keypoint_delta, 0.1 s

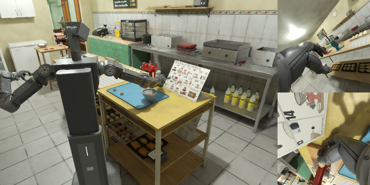R 209 701 1764, 1 0 100, -1 100 0, 17, tips 13 19 105, 13 60 105, 5 36 62, -8 34 55, -18 33 50. L -940 510 1454, 26 75 61, -10 65 -76, 45, tips 12 -10 105, 20 -68 105, 5 -68 105, -9 -34 56, -18 -32 50. Base. Camera 765, -1 42 91, 100 3 0

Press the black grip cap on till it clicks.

R500500500500506500500494500t500505500i500496500m500500500r500500500l500500500 L500500500500503496501497503t500500500i500500500r500500499l500500500 B500500500
